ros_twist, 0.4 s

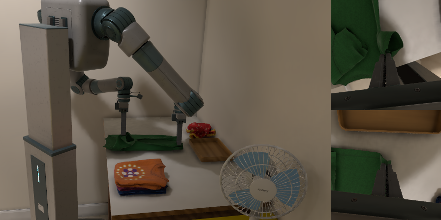R 481 -275 830, -14 -14 -98, -68 -70 20, 3. L 266 -67 886, -14 -15 -98, -68 -70 20, 3. Base. Camera -801 -1210 1539, 74 60 -32, 64 -76 5

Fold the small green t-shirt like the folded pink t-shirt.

right_twist: {linear: {x: 0.022, y: 0.027, z: -0.001}, angular: {x: -0.13, y: 0.13, z: 0.00}}
right_gripper: {position: 0.001}
left_twist: {linear: {x: 0.087, y: 0.093, z: -0.014}, angular: {x: -0.13, y: 0.12, z: 0.00}}
left_gripper: {position: 0.003}
cmd_vel: {linear: {x: 0.000, y: 0.000}, angular: {z: 0.000}}
